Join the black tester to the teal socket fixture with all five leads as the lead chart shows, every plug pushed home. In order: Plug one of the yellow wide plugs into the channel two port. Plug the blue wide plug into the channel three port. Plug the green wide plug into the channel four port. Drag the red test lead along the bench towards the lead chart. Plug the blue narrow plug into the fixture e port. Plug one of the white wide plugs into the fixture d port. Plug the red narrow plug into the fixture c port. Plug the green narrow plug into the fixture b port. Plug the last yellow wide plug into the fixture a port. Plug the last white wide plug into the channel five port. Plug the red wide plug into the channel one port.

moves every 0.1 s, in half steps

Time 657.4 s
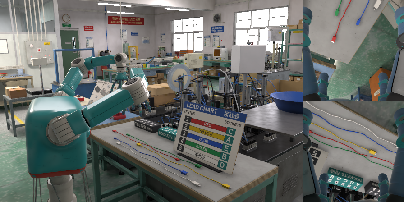C512 R479586596500600499466501594126t500427623i572500623m500572623r428500623e482544526 L450571683501600500534500406126t500573623i573500623m500427623r427500623e380531696

R498498499 L498498499
R498494499 L498494499
R498484499e505506503 L498484499e504504509
R497470498e508502507 L497470498e507500516
R498462499e506490506 L497462501e505490515
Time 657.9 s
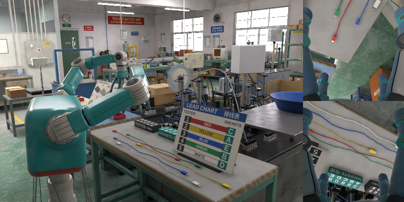C512 R479583596500600499466501594126t500427623i572500623m500572623r428500623e483545526 L450568682500600500534500406126t500573623i573500623m500427623r427500623e381531697

R498454499e503482507 L497454501e506480510
R498446499e499476509 L498444499e508476507
R498446499e499472506 L498446499e509474505
R498454499e500472504 L498454499e504474505
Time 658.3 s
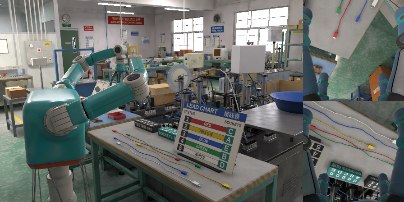C512 R479572596500600499466501594126t500427623i572500623m500572623r428500623e483539528 L450557683500600500534500406126t500573623i573500623m500427623r427500623e383526699

R497458501e500470504 L498458499e504472505
R497458501e500468504 L498458499e504470505
R498454499e500468504 L498454499e504468505
R498452499e500468504 L498452499e503468502
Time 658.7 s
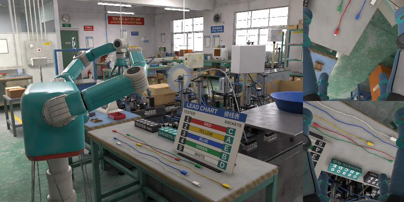C512 R478562596500600499466501594126t500427623i572500623m500572623r428500623e483532529 L450548683500600500534500406126t500573623i573500623m500427623r427500623e384519700

R498456499e498468503 L498456499e503470502
R498462499e501472503 L498462499e502474504
R498462499e501472503 L498462499e504472505
R498456499e500468504 L498456499e504470505
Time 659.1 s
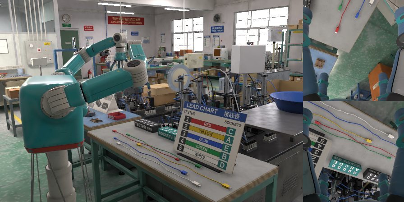C512 R479554596500600499466501594126t500427623i572500623m500572623r428500623e483525529 L450539683500600500534500406126t500573623i573500623m500427623r427500623e385513700

R498454499e500468504 L498452499e505470503
R498458499e500470504 L498456499e505474503
R498462499e500474504 L498462499e506478506
R498464499e502476504 L499466502e505478508
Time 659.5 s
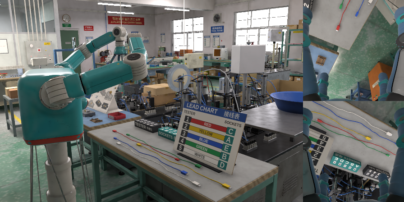C512 R479545596500600499466500594126t500427623i572500623m500572623r428500623e483519530 L450530682500600500534500406126t500573623i573500623m500427623r427500623e387507701

R498474499e502484504 L497476501e503486507
Re501498505 L498486499e504500505
Le505508503
L498496499498500499500
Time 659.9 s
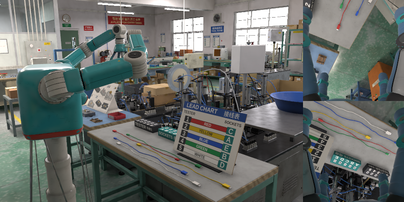C512 R479542596500600499466501594126t500427623i572500623m500572623r428500623e484517531 L450527683500600500534500406126t500573623i573500623m500427623r427500623e388505702

hold
L497496498500500500500
hold
E499508
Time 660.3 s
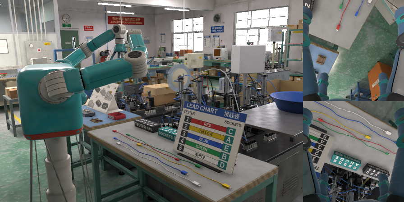C512 R479542596500600499466501594126t500427623i572500623m500572623r428500623e483517531 L450527682501600500534500406126t500573623i573500623m500427623r427500623e388506702

E497523
E496532
E497527
hold
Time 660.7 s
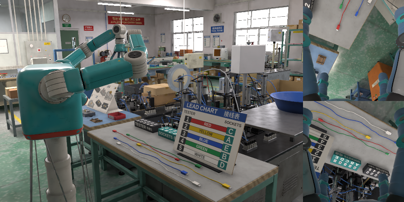C512 R479542596500600499466501594126t500427623i572500623m500572623r428500623e483517531 L450527682501600500534500406126t500573623i573500623m500427623r427500623e388506702

hold
hold
hold
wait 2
R498494499t500503500i497500500m500497500r503500500 L497496501t500497500i496500500m500503500r504500500
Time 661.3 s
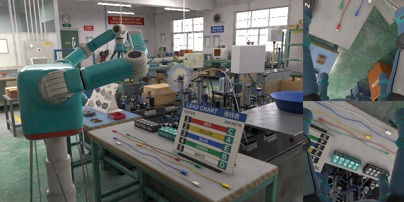C512 R479542596500600499466500594126t500427623i572500623m500572623r428500623e483517531 L450527682501600500534500406126t500573623i573500623m500427623r427500623e388505702

R498492499t500512500i489500500m500489500r511500500e498490499 L497494501t500488500i488500500m500512500r512500500e497492498
Ri488500500m500488500r512500500e499492497 L498494499t500488500i488500500m500512500r512500500
Rt500510499i489500499m500489499r511500499 Lt500490500i489500500m500511500r511500500
Rt500507499i490500499m500490499r510500499 Lt500493500i489500500m500511500r511500500
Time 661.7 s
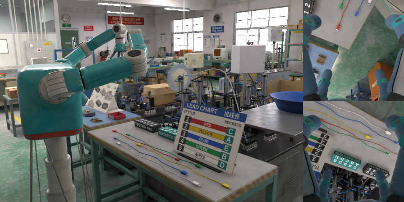C512 R479541596500600499466501594108t500439623i560500624m500560624r440500624e483516531 L450526682501600500534500406108t500561623i560500623m500439623r440500623e387504702

Rt500506500i489500500m500489500r511500500 Lt500494500i489500500m500511500r511500500
Rt500505500i488500500m500488500r512500500 Lt500495500i489500500m500511500r511500500
Rt500505500i488500500m500488500r512500500 Lt500495500i489500500m500511500r511500500
R497496498t500507500i488500500m500488500r512500500 L497494498t500494500i489500500m500511500r511500500
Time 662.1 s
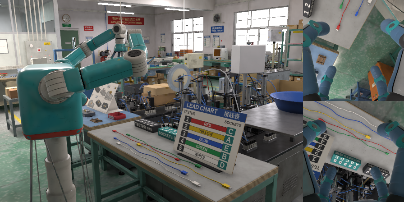C512 R479541596500600499466501594088t500446623i548500623m500548623r452500623e483516531 L450526683501600500534500406089t500554624i548500623m500452623r452500623e387504702

R496494500t500508500i488500500m500488500r512500500 L496494500t500492500i489500500m500511500r511500500
Rt500509500i488500500m500488500r512500500 Lt500491500i488500500m500512500r512500500
R497496498t500509500i488500500m500488500r512500500 L497496498t500491500i488500500m500512500r512500500
Rt500510500i488500500m500488500r512500500 Lt500491500i487500500m500513500r513500500
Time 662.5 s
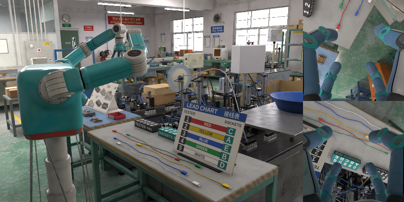C512 R478541596500600499466501594065t500456623i535500623m500535623r465500623e483516531 L450526683501600500534500406066t500544624i535500624m500464624r465500624e387504702

Rt500512500i488500500m500488500r512500500 Lt500488500i487500500m500513500r513500500
Rt500512500i488500500m500488500r512500500 Lt500488500i487500500m500513500r513500500
Rt500512500i495500500m500495500r505500500 Lt500487499i494500499m500506499r506500499 B500500502
Rt500512500i494500500m500494500r506500500 Lt500487499i494500499m500506499r506500499 B500500507
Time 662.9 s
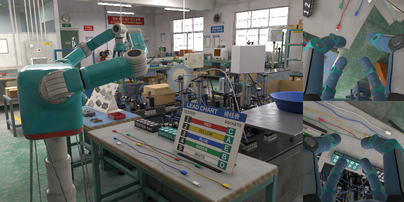C512 R478541596500600499466501594039t500470623i522500623m500522623r478500623e483516530 L450526682501600500534500406039t500531624i522500624m500478624r478500624e387504702

Rt500509500i499500500m500499500r501500500 Lt500495499i495500498m500505498r505500498 B500500516
Rt500505498i487500496m500487496r513500496 Lt500491496i482500492m500518492r518500492 B500500526
R495496501t500502500i498500500m500498500r502500500 L493496500t500496500i499500500m500501500r501500500 B500501534
Rt500505498i492500497m500492497r508500497 L494498501t500497501 B500502541
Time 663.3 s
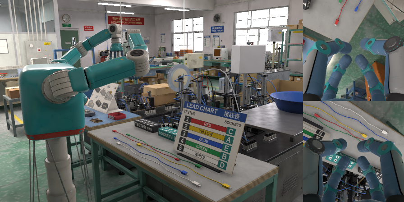C512 R476541602500600500460500592023t500478622i515500622m500515622r485500622e486516537 L441526686501600500541500409018t500520621i511500619m500489619r489500619e378504701

R499498502t500513495i486500492m500486492r514500492 B500504548
Rt500501501i502500501m500502501r498500501 Lt500498499i497500499m500503499r503500499 B500505555
Rt500498502i507500503m500507503r493500503 L497498500t500489494i483500491m500518491r517500491 B500507561
Lt500497499i497500499m500503499r503500499 B500509564
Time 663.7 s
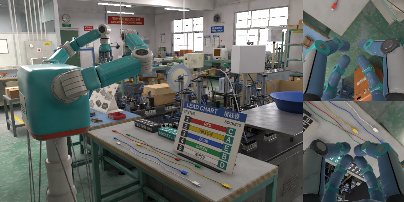C512 R469541616500600500445501584016t500483622i513500621m500513621r487500621e490516554 L421526693501600500555500417017t500517621i513500620m500487621r487500620e356504697

R497498500 L497496500t500494498i493500497m500506497r507500497 B500512568
Lt500505504i511500505m500489505r489500505 B500514571
B500517573
B500519573
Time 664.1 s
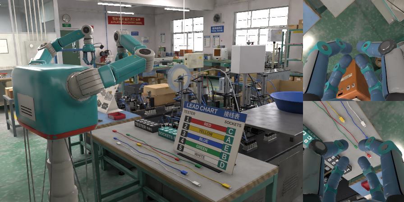C512 R457541634500600500428501569024t500481623i519500623m500519623r481500623e491516577 L393526698501600500573500431018t500517622i514500621m500485622r486500621e328504687

B500522574
L499498498t500501500 B500525576
B501528577
B502530577
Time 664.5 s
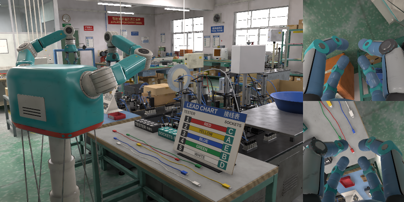C512 R441541648500600500414501551024t500481623i519500623m500519623r481500623e487516600 L363526695501600500586500450024t500519623i518500623m500481623r482500623e303504670

R498498501 B503533574
B505535567
B506538557
L500498502 B506541543
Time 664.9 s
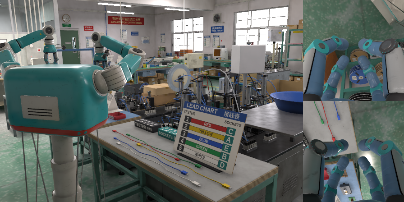C512 R420541659501600500404501528024t500481623i519500623m500519623r481500623e477516625 L333526686501600500596499473024t500519623i519500623m500481623r481500623e282504647

B505543534
B504545526
R502496498 B503546520
B503547518
